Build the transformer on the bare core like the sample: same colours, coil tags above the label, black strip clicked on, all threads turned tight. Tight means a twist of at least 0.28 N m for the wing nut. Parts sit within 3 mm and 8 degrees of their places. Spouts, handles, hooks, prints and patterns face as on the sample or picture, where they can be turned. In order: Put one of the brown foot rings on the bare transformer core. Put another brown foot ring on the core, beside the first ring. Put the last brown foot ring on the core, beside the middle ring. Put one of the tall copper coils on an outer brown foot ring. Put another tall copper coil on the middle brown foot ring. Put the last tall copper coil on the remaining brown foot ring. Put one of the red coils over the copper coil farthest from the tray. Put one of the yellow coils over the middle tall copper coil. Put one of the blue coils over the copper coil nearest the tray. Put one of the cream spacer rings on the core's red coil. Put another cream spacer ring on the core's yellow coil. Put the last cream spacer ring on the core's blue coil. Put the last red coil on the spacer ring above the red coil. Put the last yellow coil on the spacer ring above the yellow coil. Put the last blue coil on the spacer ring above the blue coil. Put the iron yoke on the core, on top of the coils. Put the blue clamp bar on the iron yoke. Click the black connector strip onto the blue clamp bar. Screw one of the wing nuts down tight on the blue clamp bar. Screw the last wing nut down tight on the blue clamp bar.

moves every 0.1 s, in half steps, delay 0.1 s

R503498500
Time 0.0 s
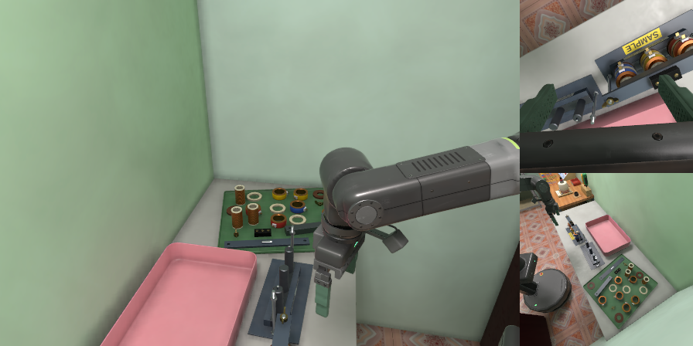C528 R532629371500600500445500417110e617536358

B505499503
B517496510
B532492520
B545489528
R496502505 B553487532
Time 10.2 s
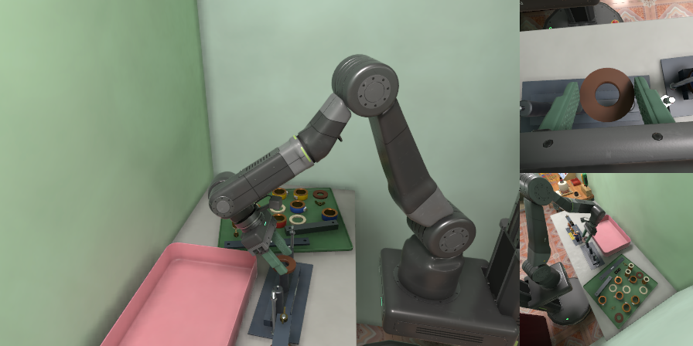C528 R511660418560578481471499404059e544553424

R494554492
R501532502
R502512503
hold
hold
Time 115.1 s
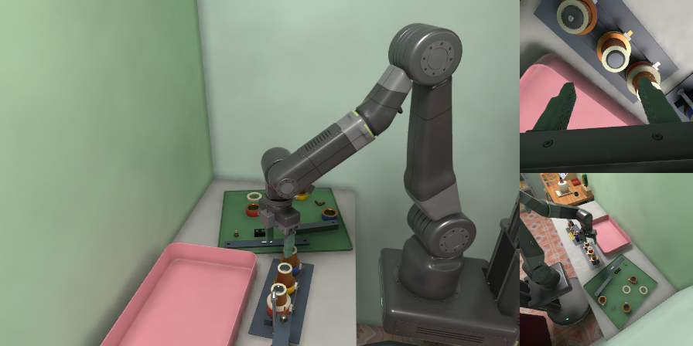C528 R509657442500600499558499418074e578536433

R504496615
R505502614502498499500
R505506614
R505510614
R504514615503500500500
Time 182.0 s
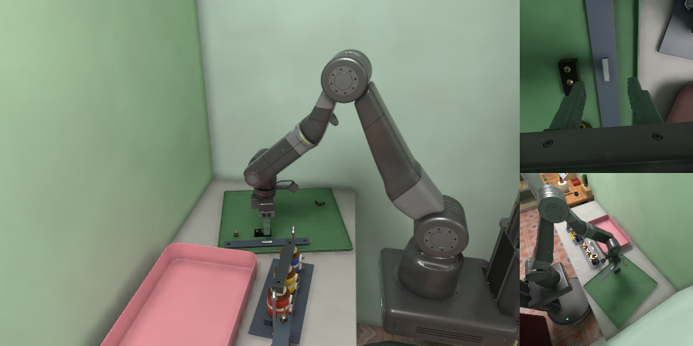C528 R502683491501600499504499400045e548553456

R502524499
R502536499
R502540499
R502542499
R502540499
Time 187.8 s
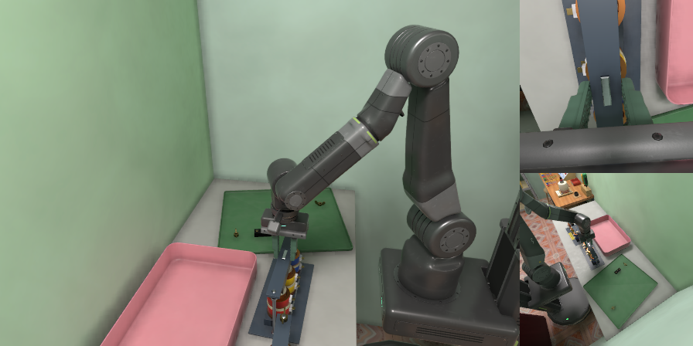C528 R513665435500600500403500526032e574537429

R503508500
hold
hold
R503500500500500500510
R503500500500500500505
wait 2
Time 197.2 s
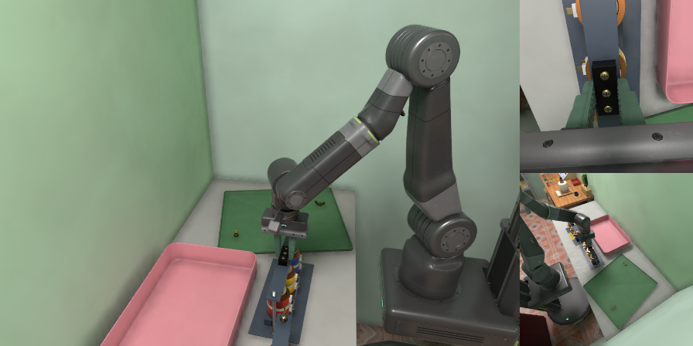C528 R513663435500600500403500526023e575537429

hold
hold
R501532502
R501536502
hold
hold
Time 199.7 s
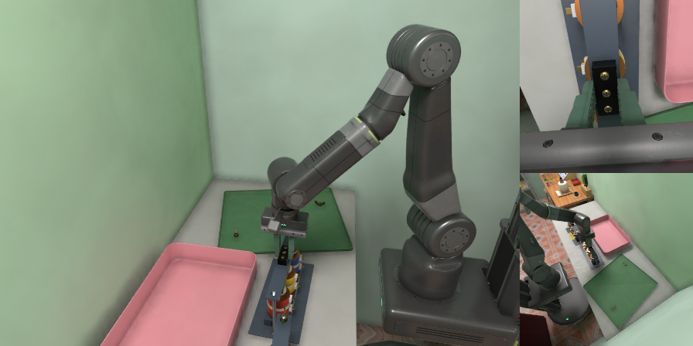C528 R513663435499600500403499526023e576537429

R502502499
R502508499499500498510
R501506502499500498506
hold
hold
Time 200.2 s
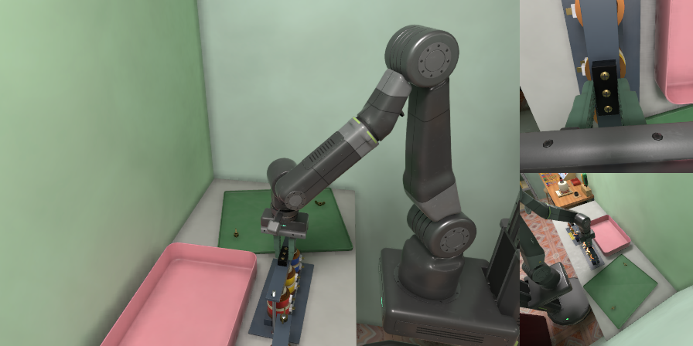C528 R513664435500600500403500526033e575537429

hold
hold
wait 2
R503474500
R505448507500498500500
R515444538501484502500
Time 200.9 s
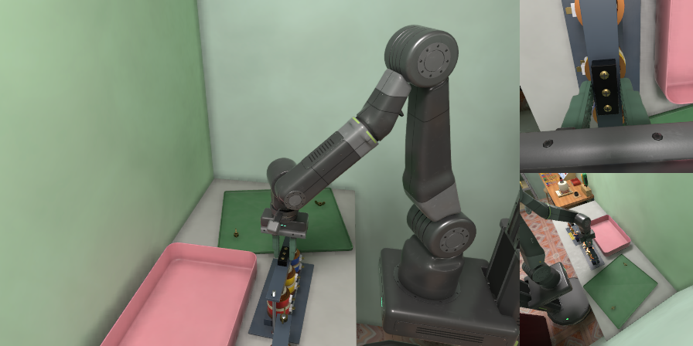C528 R513661435500600500403500525029e579536430

R528460574500470500500
R536480595500464500500
R538494601502462499503
R536504602502460499500
R536510602502458499500
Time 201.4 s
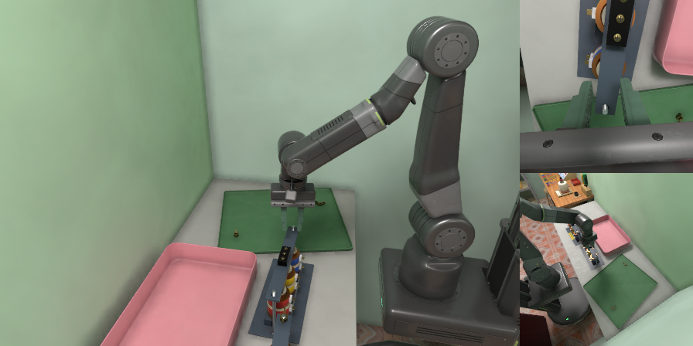C528 R520653456500600500400500497029e587534436

R537516604502458499500
R538518601502460499500
R538520601500460500500
R538522601500460500500
R538524601502460499500
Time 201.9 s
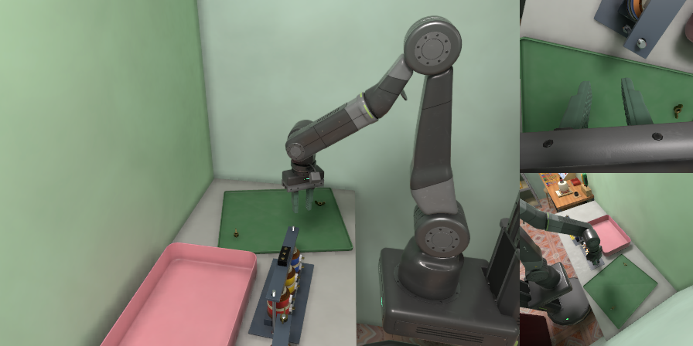C528 R530658483500600499408499461032e583535445

R535526600503460500500
R534528599503460500500
R535530598502460499500
R535534598502460499500
R535536598502462499500
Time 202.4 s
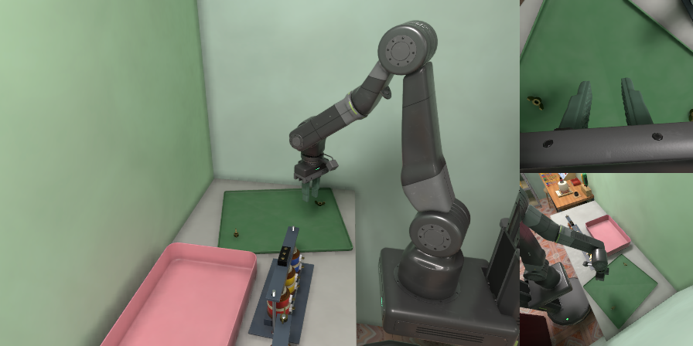C528 R539665509500600499428499430032e577540460

R534538596502462499500
R534540596502462499500
R535544593503462500500
R531550588501464502500
R528556581500468500500
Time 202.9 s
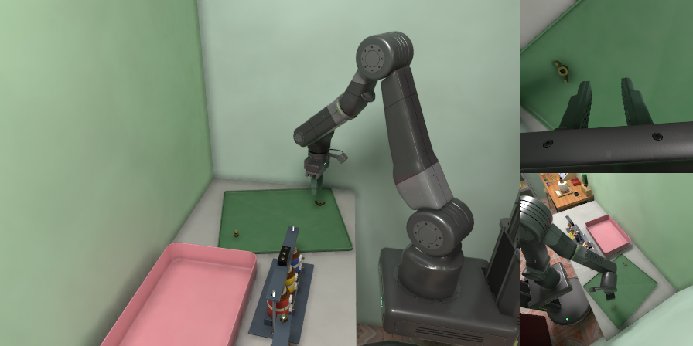C528 R548675533500600500454500411032e573547476

R525562570502472499500
R517558544503480500500
R510548520503490500500
R503526505
hold
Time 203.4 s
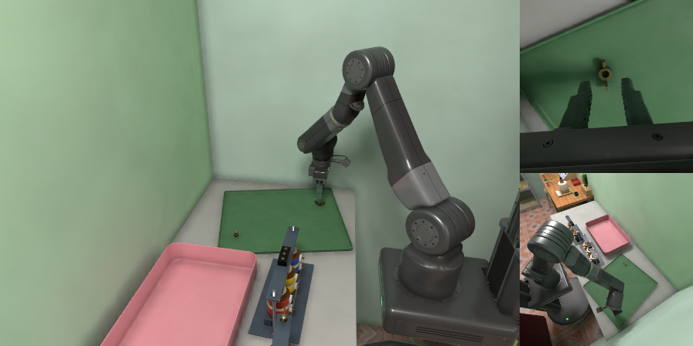C528 R553691548500600500474500403032e569559494

hold
R500498497500500500500
hold
R502508496
R502522496
R502530496500502500500
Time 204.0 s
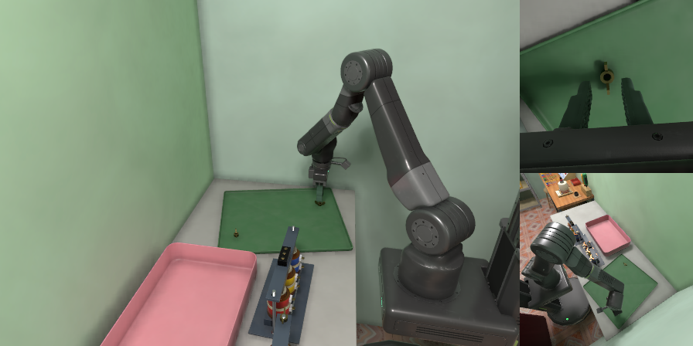C528 R553692548500600500474500403032e568560495

R502528496
R502520496500500500468
R502510499
R502502499
R500500497
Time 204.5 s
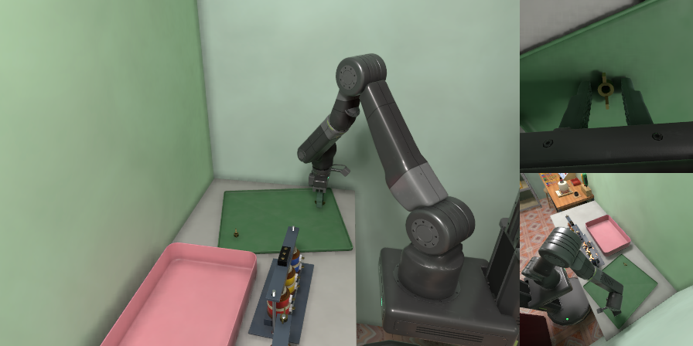C528 R553698548500600500474500404032e567563497

hold
hold
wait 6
R502500496
hold
hold
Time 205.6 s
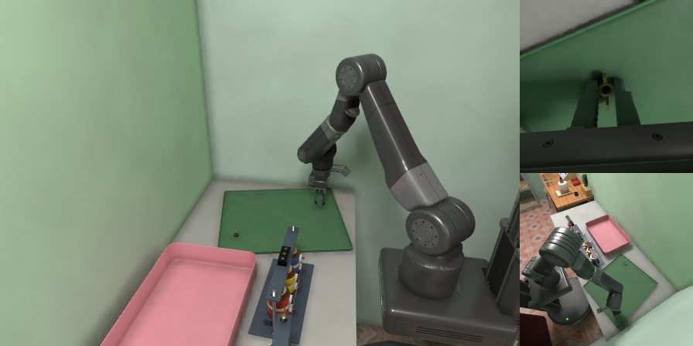C528 R553698547500600500474500404016e567563497

hold
R499470496500498500500
R497442485500492500500
R489422461500478500500
R479420436500462500500
R474426418500452500500
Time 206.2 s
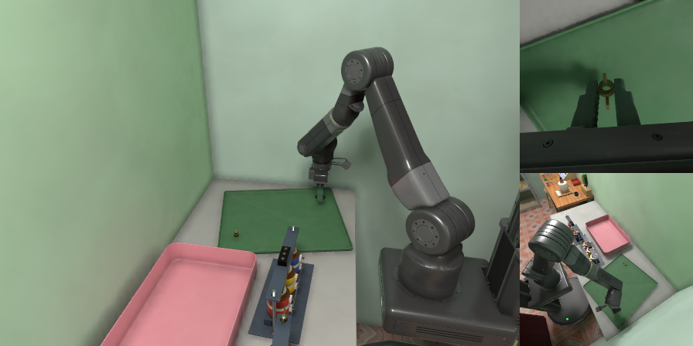C528 R552686542500600500485500401016e570553485

R471438408500446500500
R469446404500442500500
R468450400498440501500
R467456398498438501500
R466460397500438500500
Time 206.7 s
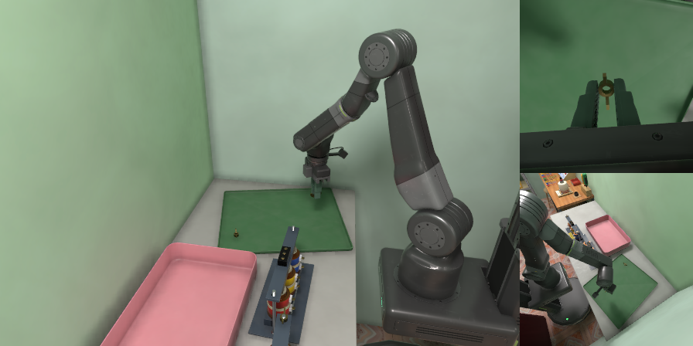C528 R543671517500600500536500407016e575541463

R467462396500438500500
R467464396497438500500
R466468394497436500500
R463470393498436501500
R463472393498436501500
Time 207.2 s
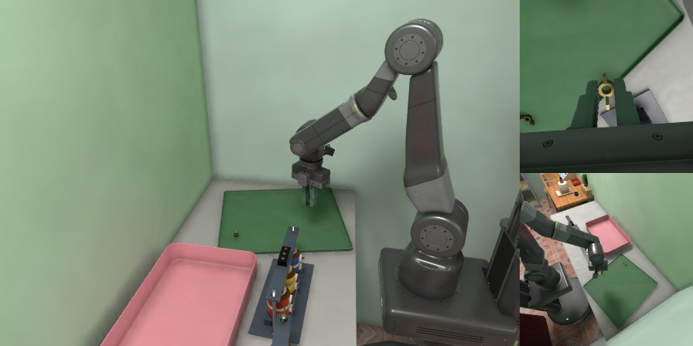C528 R534661490501600500582500442016e583536446

R463474393498436501500
R465476392500434500500
R465478392500434500500
R463480393497436500500
R462482392497436500500
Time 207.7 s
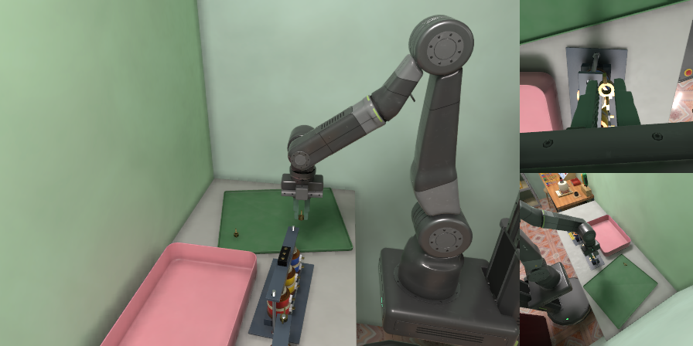C528 R525655461500600501600500499016e588534436

R462484392498434501500
R462486392498434501500
R462488392497434500500
R462492392497434500500
R462498392498434501500
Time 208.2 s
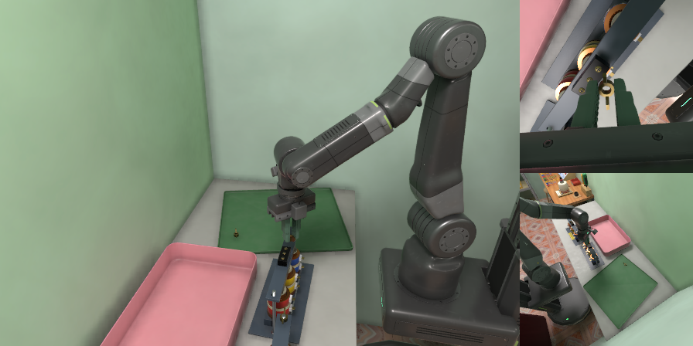C528 R516651436500600501586499551016e587534431

R461504393498436501500
R462514395498438501500
R466526404500442500500
R476540436500460500500
R488544469497480500500
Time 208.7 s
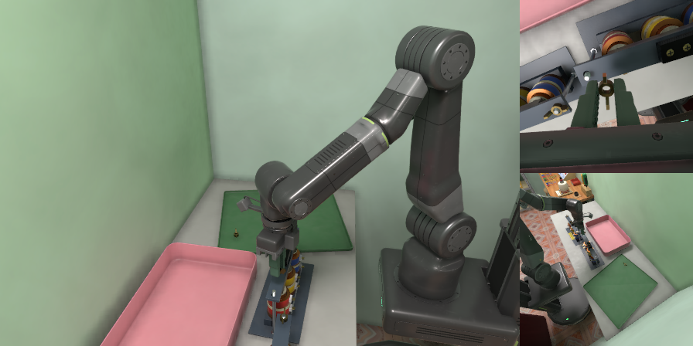C528 R506655406500600501540499592016e575538419

R496530491
hold
hold
hold
hold
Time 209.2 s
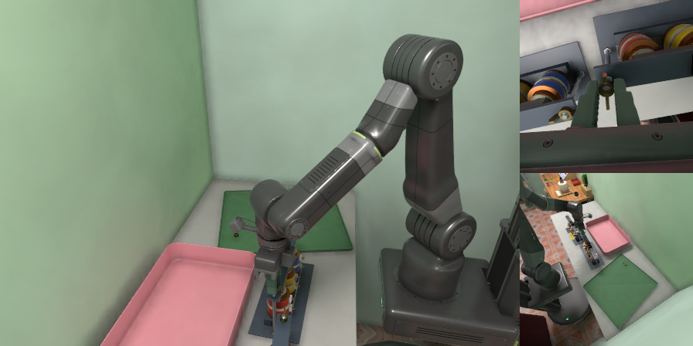C528 R505660404500600500535500594016e572539418

hold
R501498504
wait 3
R503504500
R503508500501498502500
R501508502
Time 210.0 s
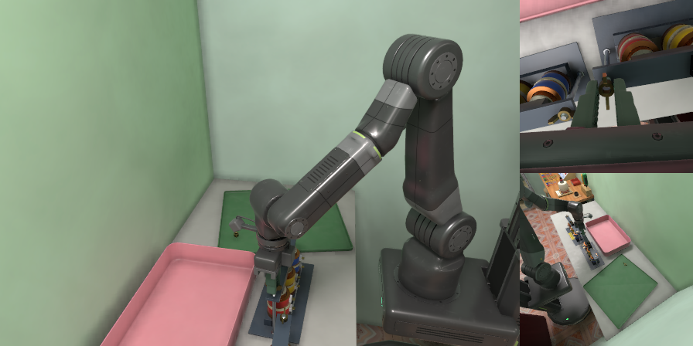C528 R505661404500600500535500594016e572540417

R501508502
R502512503
R503514500500508500500
R501508502500546500500
R501508502500588500500
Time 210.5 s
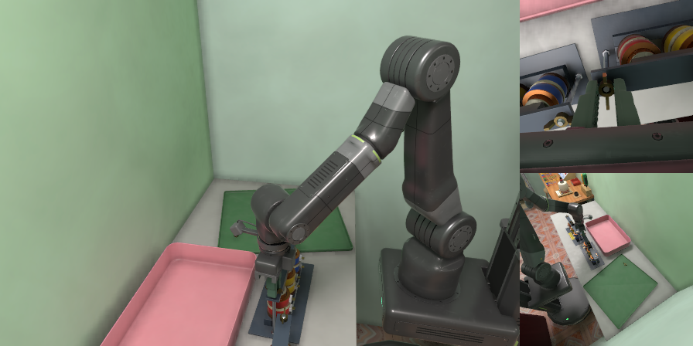C528 R505663404499600501540500592016e571540417

R501508502500610500500
R503508500500616500500
R503508500500616500500
R503506500500616500500
R503506500499616498500
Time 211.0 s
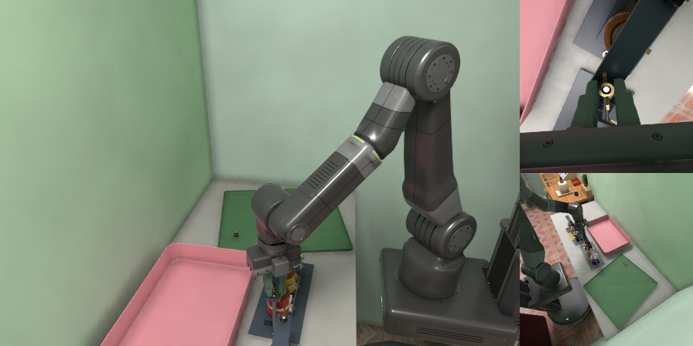C528 R505663405500600501599500516016e571540417

R503506500497608500500
R503506500500568500500
R503506500500526500500
hold
hold
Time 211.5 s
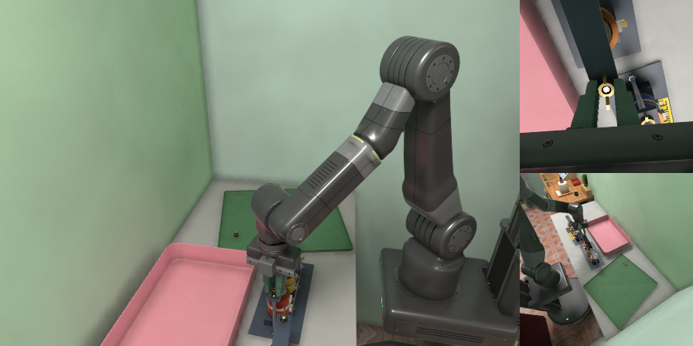C528 R505663405500600500590500456016e570540417

R503506500500548500500
R503506500500594500500
R503506500499614498500
R502506499499614498500
R502506499500616500500
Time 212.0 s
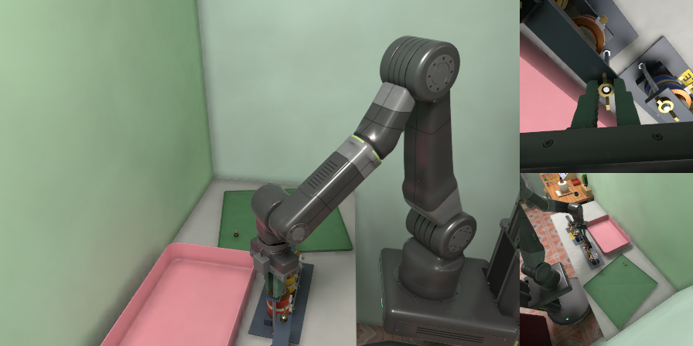C528 R505663404500600500555500416016e570540417

R502506499500616500500
R502506499500616500500
R502506499498608501500
R502506499498568501500
R502506499499526498500
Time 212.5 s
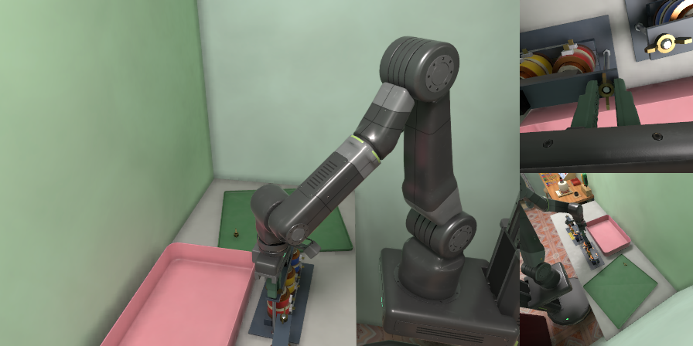C528 R505663404500600500451500413016e570540417

R502506499499506498500
hold
R502506499500500500516
hold
hold
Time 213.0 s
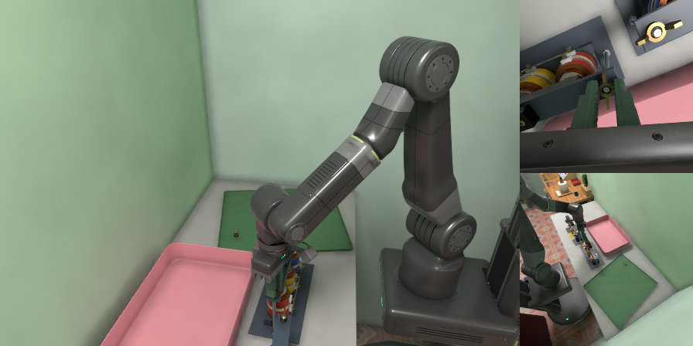C528 R505663404500600500447500415028e570540417

hold
R501496502
R501486502
R501478504
R494482512498494501500
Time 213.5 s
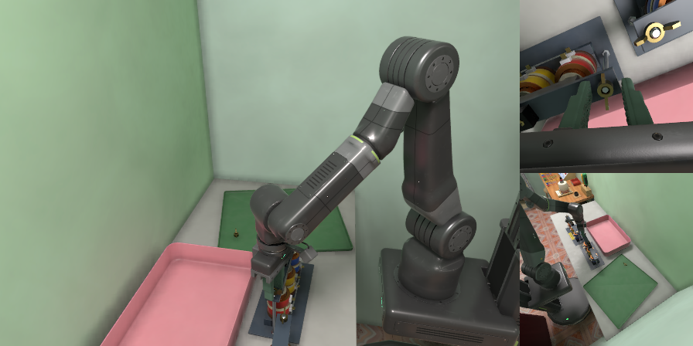C528 R505662404500600500447500415032e571540417

R488492521500490500500
R487500526500488500500
R489500530500486500500
R498498528500486500500
R507498527500488500500
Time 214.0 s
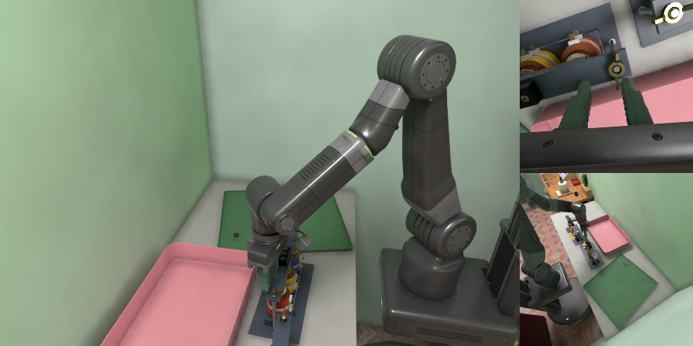C528 R502661411500600500457500410033e570540420

R519500523500488500500
R527500517500486500500
R538500505500486500500
R545500490502486499500
R539500482502486499500
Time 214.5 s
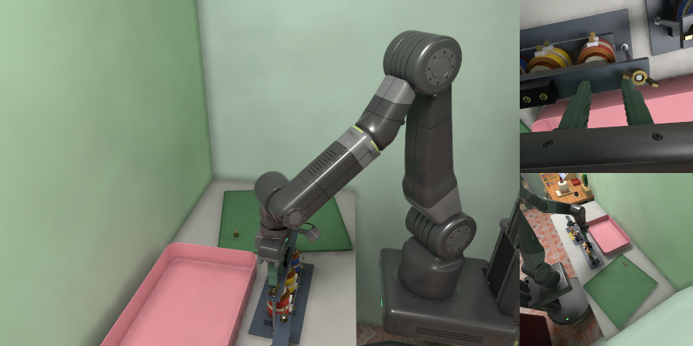C528 R507661413500600499467499406032e573538421

R524498475500486500500
R506498474500488500500
R496500473500488500500
R485500476499486498500
R476500480499486498500
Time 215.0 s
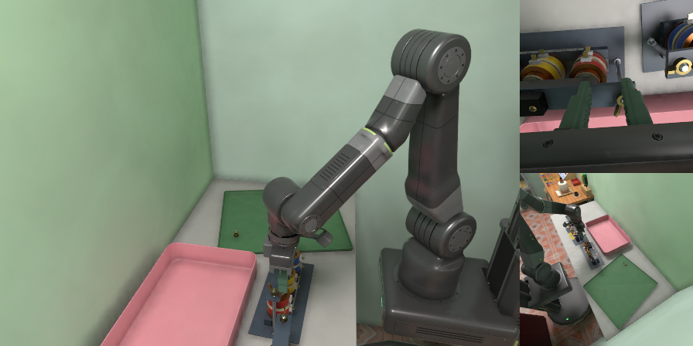C528 R511661407500600500478500402032e576538420

R463500492500486500500
R453500504498486501500
R456498514498488501500
R469500522498488501500
R487500526501488502500
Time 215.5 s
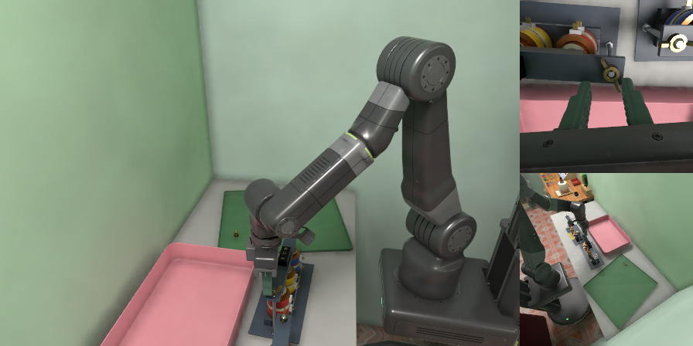C528 R500661408501600500492500400032e569541418

R499500530501488502500
R508498529500486500500
R519498526500486500500
R534500517500488500500
R546500509500488500500
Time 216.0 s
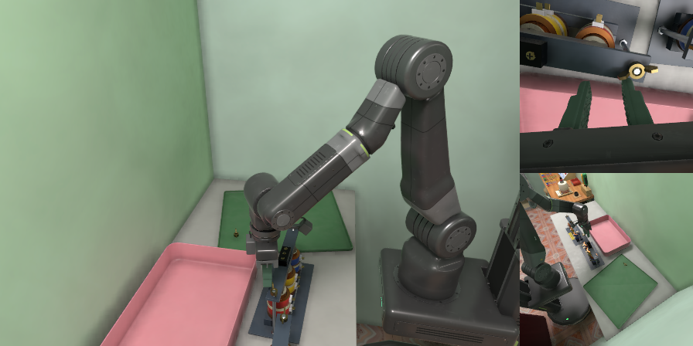C528 R502661413500600500503500400032e569540420

R542498497502486499500
R532498487502486499500
R518500477500486500500
R507500473500486500500
R496500473500486500500
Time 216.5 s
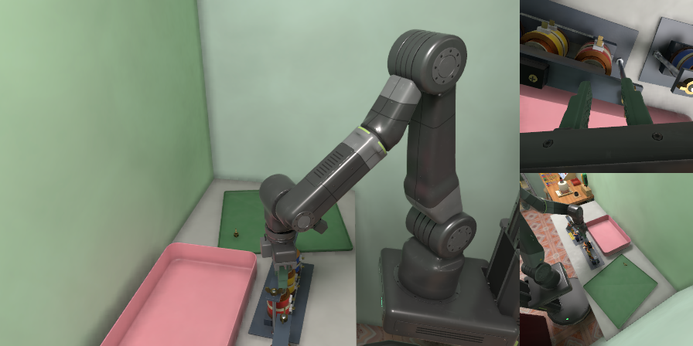C528 R509661410500600500516500401031e575538420

R483500473500488500500
R468500479500488500500
R457498484500486500500
R455498495498486501500
R464500508498488501500
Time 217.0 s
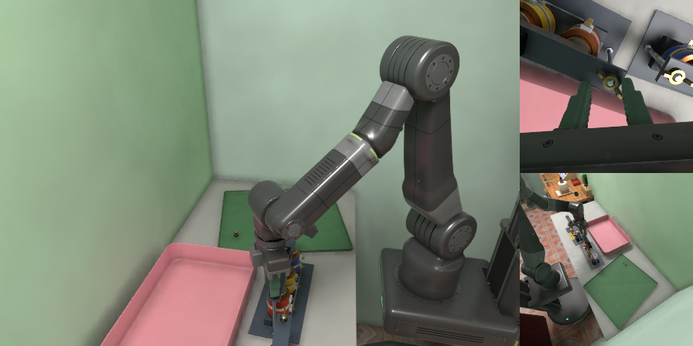C528 R501661405500600500528500404032e569541417

R478500521500488500500
R487498526500486500500
R496498530500486500500
R508498529500488500500
R526500526501488502500
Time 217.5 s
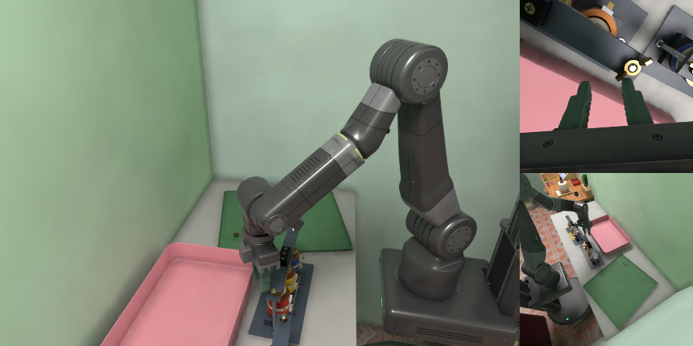C528 R498661411501600500540500408032e567541419

R539500524501486502500
R542498514500486500500
R534498503500488500500
R519500496500492500500
hold
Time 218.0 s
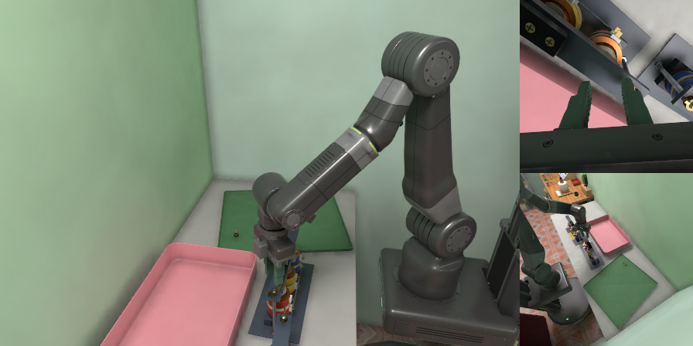C528 R506661413500600500549500413032e573539421

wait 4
R502498499
hold
hold
R508498487500494500500
R511498477500490500500
R506498471500488500500
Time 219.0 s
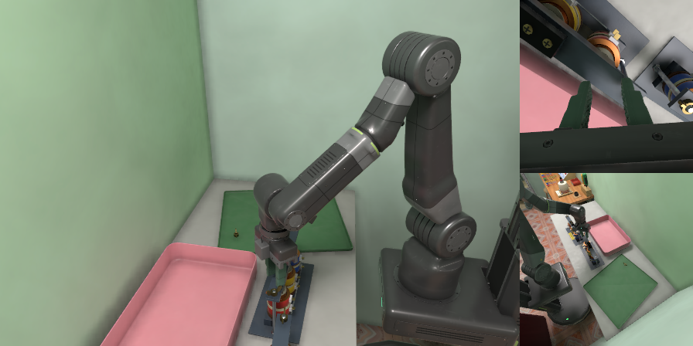C528 R507661412500600500552500414031e573539420

R498500470499486498500
R480500468499486498500
R466500470500486500500
R455500475498488504500
R463500492498488501500
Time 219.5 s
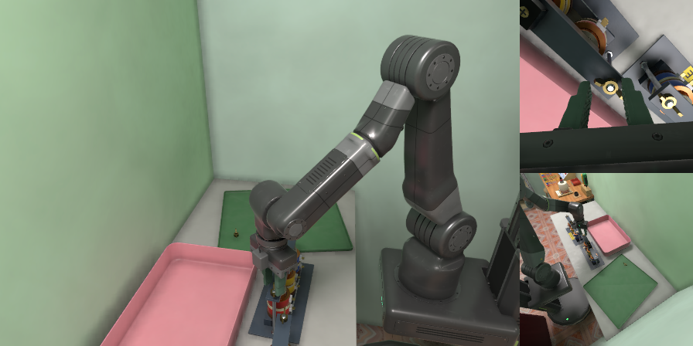C528 R502661404501600501562500421032e569541416

R473498510498486501500
R480498519498486501500
R489498525500488500500
R496500530500488500500
R513500535501486502500
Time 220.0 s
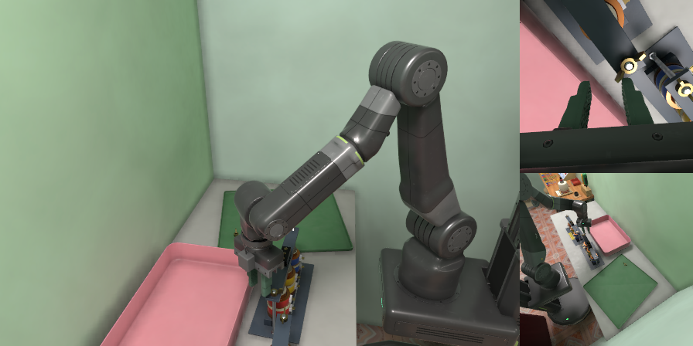C528 R496661407501600500570499429032e565542417

R528500536501486502500
R536498526500486500500
R534498513500488500500
R529498496502488499500
R524498485502486499500
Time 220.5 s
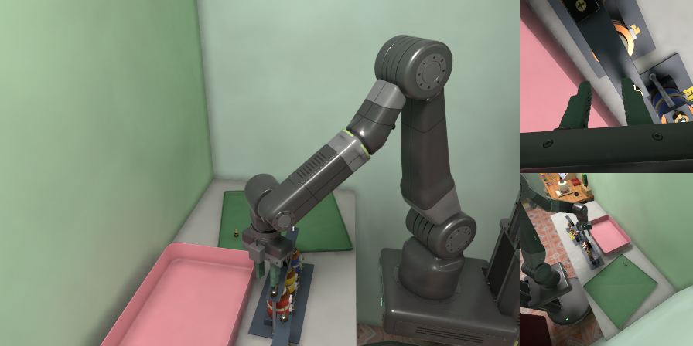C528 R502662413500600500578500438032e570540420

R520500476500486500500
R510500469500486500500
R495500462499486498500
R481500457499486498500
R471498466500488500500
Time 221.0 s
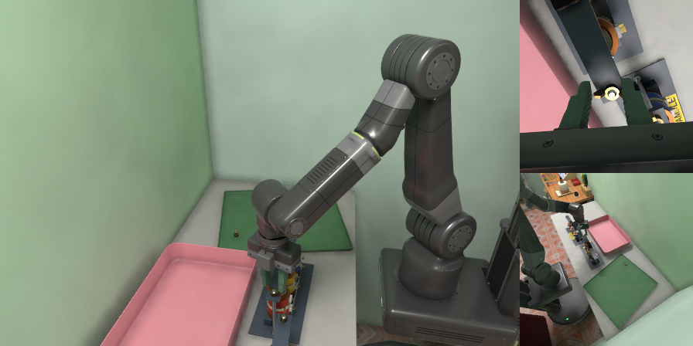C528 R504662405500600500586500449032e570540417

R469498480500488500500
R472500498498488501500
R474500509498488501500
R478498518498486501500
R487498526500486500500
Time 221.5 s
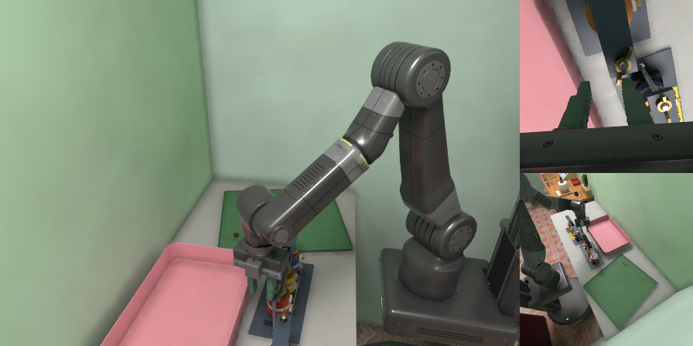C528 R497662402501600500591499459032e565543415

R499498537501488502500
R513498542501488502500
R523500535500486500500
R526498523500486500500
R515488511
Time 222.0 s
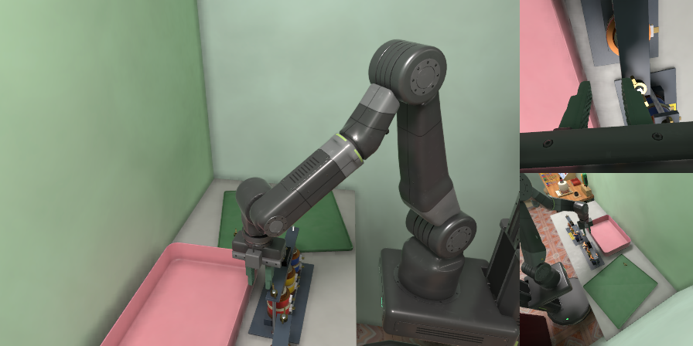C528 R498662410500600500596500470032e567541419

R508478501
R521484475
R540496452
R534516461
R514530485
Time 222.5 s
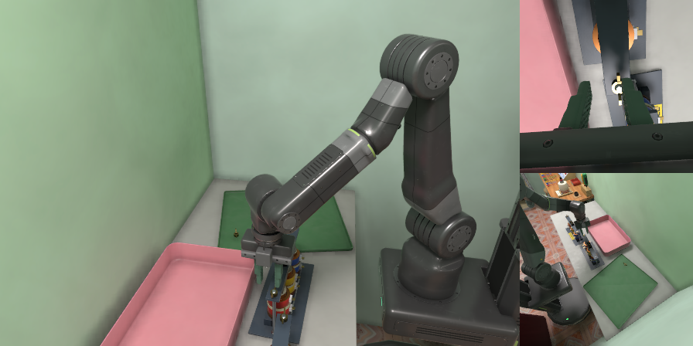C528 R504659405500600500596500472032e572539418

R502526499
R501512502
hold
R501500502
R501500502500500500468
